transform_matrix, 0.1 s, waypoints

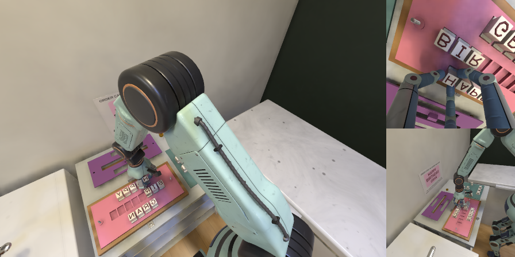R 425 158 864, -1 -1 -100, -4 100 -1, 29, tips 0 -22 145, 20 11 145, -20 11 146. Base. Camera 37 165 1544, 56 -39 -73, -57 -82 0
matrix: -0.999 -0.041 -0.011 0.425 -0.041 0.999 -0.009 0.158 0.012 -0.008 -1.000 0.864; gripper: 0.029; thumb: 0.000 -0.022 0.145; index: 0.020 0.011 0.145; middle: -0.020 0.011 0.146
base: 0.000 0.000 0.000

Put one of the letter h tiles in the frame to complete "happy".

matrix: -0.999 -0.031 -0.009 0.425 -0.031 0.999 -0.008 0.158 0.009 -0.008 -1.000 0.868; thumb: 0.000 -0.021 0.145; middle: -0.019 0.011 0.146
